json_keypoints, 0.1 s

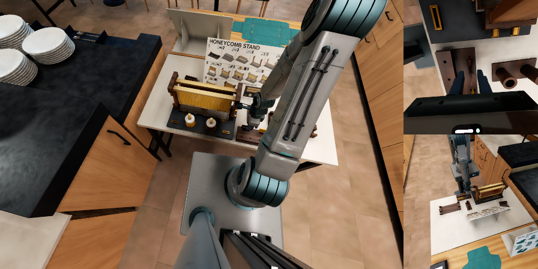R 400 -45 864, 0 0 -100, 100 -8 0, 28. Base. Head 8 66. Camera -17 158 1600, 40 6 -91, 14 -99 0
{"arm": {"points": [400.5, -44.6, 984.3, 376.6, -43.1, 864.3, 424.1, -47.0, 864.3]}, "base": [0.0, 0.0, 0.000], "head": [0.139, 1.150]}

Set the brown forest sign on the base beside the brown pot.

{"arm": {"points": [400.4, -44.5, 968.2, 376.6, -43.0, 848.2, 424.2, -47.0, 848.2]}, "head": [0.137, 1.148]}
